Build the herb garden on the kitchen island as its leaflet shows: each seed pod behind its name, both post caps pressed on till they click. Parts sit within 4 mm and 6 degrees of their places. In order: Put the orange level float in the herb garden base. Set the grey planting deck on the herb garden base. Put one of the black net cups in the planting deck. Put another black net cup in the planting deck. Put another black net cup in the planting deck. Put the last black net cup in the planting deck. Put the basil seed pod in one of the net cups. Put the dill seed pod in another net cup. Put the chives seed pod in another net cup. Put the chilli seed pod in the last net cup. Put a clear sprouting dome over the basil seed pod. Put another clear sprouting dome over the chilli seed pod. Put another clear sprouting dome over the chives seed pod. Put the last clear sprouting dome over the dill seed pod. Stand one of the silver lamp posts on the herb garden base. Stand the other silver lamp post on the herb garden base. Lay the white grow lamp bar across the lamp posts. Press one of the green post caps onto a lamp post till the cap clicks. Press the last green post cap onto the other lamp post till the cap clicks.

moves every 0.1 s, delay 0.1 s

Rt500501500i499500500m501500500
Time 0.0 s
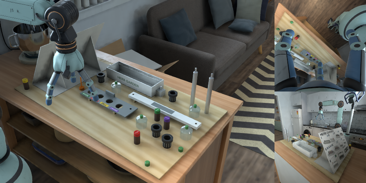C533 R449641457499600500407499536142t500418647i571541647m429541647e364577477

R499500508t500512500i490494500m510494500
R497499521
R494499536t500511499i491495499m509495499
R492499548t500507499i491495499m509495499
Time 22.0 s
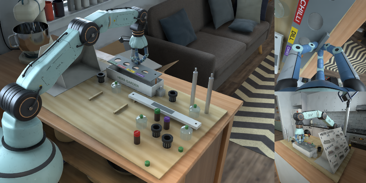C533 R501700619501600501561499579004t500485646i503505645m493505643e444628552

R500515501
R500509500
R500503500
hold
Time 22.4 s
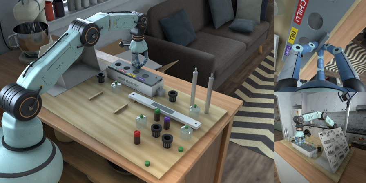C533 R501704619501600501561499579004t500485646i503505645m493505643e444629553

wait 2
R500500500
R499502499
R499504499
R499503499500500499500
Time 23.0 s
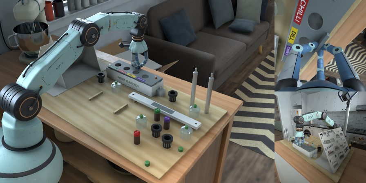C533 R501705619501600501561499579004t500485646i503505645m493505643e444628553

R499503499499500500500
R499503499
R500504500498500502500
R501504501498500502500
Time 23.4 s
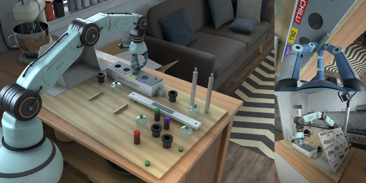C533 R501706619500600499561501579004t500485646i503505645m493505643e445630553

R501505501498500502500
R500504500498500501500
R500503500498500501500
R500502500
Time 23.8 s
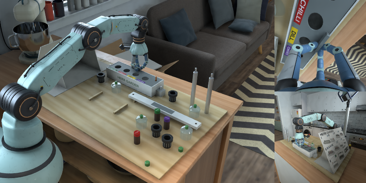C533 R501708619499600497561504579004t500485646i503505645m493505643e446635555

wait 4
R500500500
hold
hold
hold
Rt500516492i482488486m516490489
Rt500503499i497498498m503498499
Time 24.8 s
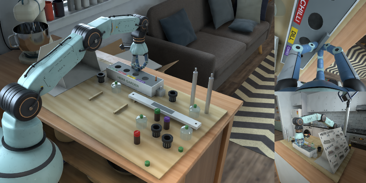C533 R501707619498600496561504579004t500484646i503505645m493505643e446635555

Rt500498500i501501500m499501500
Rt500497500i503502500m497502500
Rt500493499i510505500m493504500
Rt500492500i514506501m492504502
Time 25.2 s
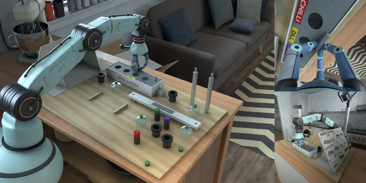C533 R501707619498600496561504579012t500480646i506507645m490507644e446635555

Rt500494500i516506501m492504502
Rt500500501i514505502
R499497500t500494500i520509501m489506501
R494488499t500489500i523512500m486508501
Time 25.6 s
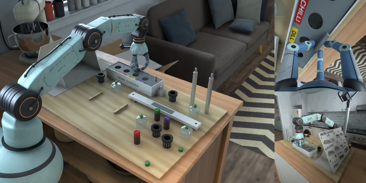C533 R501707619498600496561504579033t500475647i523513646m481511646e446635555

R484482498501502500500i515508500
R468486496501505500500i503502500
R454493494501508499500i496498501
R447499494501510499500
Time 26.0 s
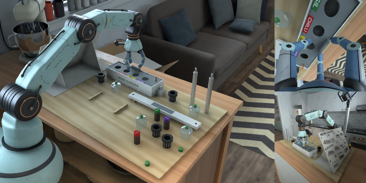C533 R488702617499600498566502575058t500464646i535519646m469518646e437619551

R446503494501510500500
R447505494501510500500
R447505493501510500500i499500500
R448506493501510500500
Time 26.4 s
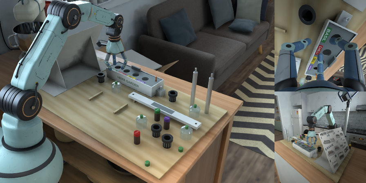C533 R465703615500600500577500564057t500464646i532518647m469518646e425605546

R455509494501509501500
R467513496500505501500
R482514498
R493509500
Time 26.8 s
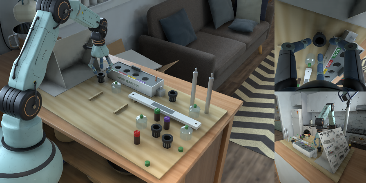C533 R450708613500600500582500557057t500464646i532518647m469518646e419601544

hold
R500500500
hold
hold
R501506500
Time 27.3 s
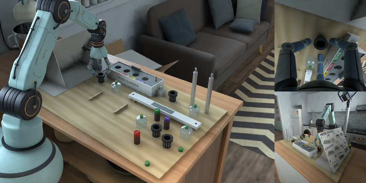C533 R450709613500600500582500557057t500464646i532518647m469518646e419601544

R501511500500501500500t500505500i495497500m504498500
R501511500
R500509500m504498500
R500505501t500504500i495497500m504498500
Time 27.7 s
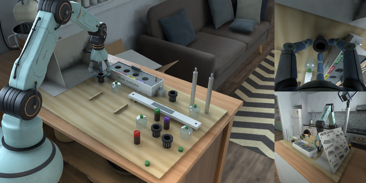C533 R450713613500600500582500557048t500468646i528516647m472516646e420603546

Rt500504500i495497500m504498500
Rt500504500m504498500
Rt500499500i499500500m501499500
Rt500504499i494497498m505497498
Rt500508497i489494495m510494496
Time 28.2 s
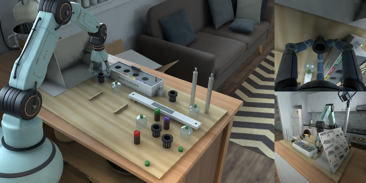C533 R450714613500600500582500557043t500470647i525514647m475515647e420603546

Rt500512496i485491493m514492494
Ri486492494
R500498500i487492495
R500489500
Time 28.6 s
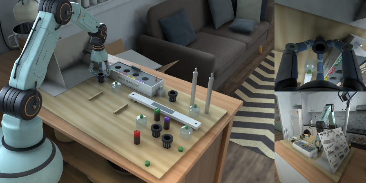C533 R450713613500600500582500557040t500472646i523514646m476514646e420603546

R502478501m513493495
R507468504
R514463509
R525467517
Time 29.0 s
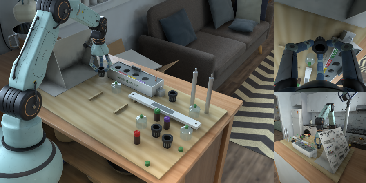C533 R453701615500600500582500557040t500472646i523514646m476514646e419600543

R533477523
R537489526500500499500
R537497525
R527505519
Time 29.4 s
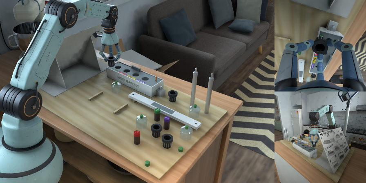C533 R469695626500600500582500557040t500472646i523514646m476514646e427611551

R515511511
R507509505
hold
hold
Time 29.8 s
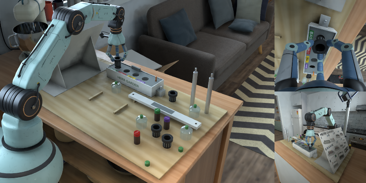C533 R472697629501600500582499557040t500472646i523514646m476514646e429616554

R499500500501500500500
hold
R500500500
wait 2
R500504500499500500500i488491495m513494495
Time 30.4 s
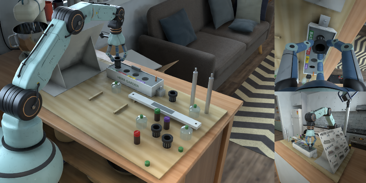C533 R472698629500600501582499557040t500472646i523514646m476514646e429616554

R500508500499500501500
R500510501
R501510501
R500514500
